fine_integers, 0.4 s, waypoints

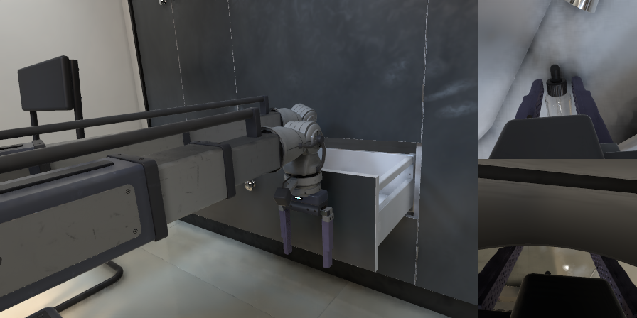R 639 -186 3, 0 0 -100, 0 -100 0, 80. L 974 29 23, 31 25 -92, -72 -57 -40, 33. Camera 131 -504 357, 70 67 -24, 67 -74 -9
63890,-18562,312,-31414,1,27,8000,97435,2935,2276,-24828,12074,-2519,3335

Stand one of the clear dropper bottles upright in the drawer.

63899,-18564,3342,-31416,1,12,8000,97473,2896,5330,-24799,12080,-2561,3335
